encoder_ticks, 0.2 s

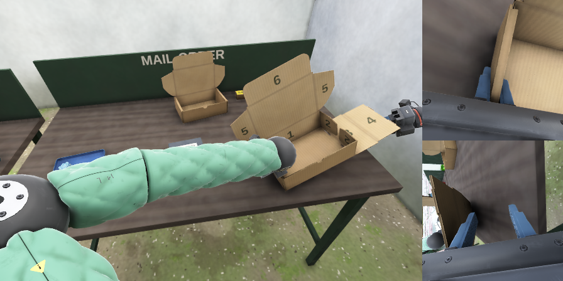R joints 81 71 -79 107 125 -45 28, 784 -324 903, 35 78 -52, 5 -57 -82, 55. L joints 114 40 -117 120 72 -50 99, 745 56 846, 45 -28 -85, 9 -93 36, 9. Torso joints 470. Base. Camera 313 350 1416, 73 -14 -67, -21 -98 -3
2969,2860,1147,3269,3470,1541,2367,55,3341,2501,715,3412,2866,1482,3170,9,470,0,0,2048

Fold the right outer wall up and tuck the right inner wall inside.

2969,2859,1147,3268,3468,1541,2369,55,3342,2489,709,3408,2868,1467,3169,1,470,0,0,2048
